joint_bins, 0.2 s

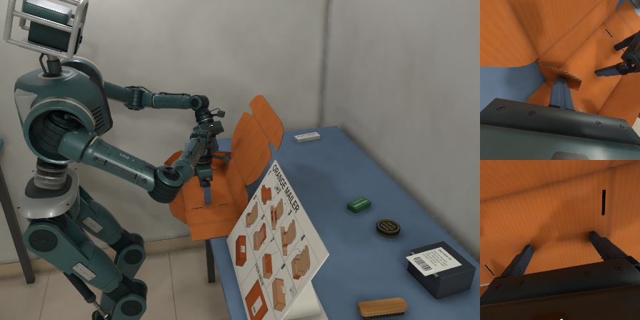R joints 58 17 -76 88 60 -92 66, 446 -34 795, 1 0 -100, 1 -100 0, 110. L joints 46 42 -52 92 79 -66 -22, 519 144 851, 20 -54 -82, -85 -51 13, 0. Torso joints 382. Base. Camera 299 -1402 1649, 17 87 -47, 98 -21 -2

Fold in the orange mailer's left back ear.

128 128 128 128 128 128 128 255 132 115 122 122 114 129 137 0 128 128 128 128
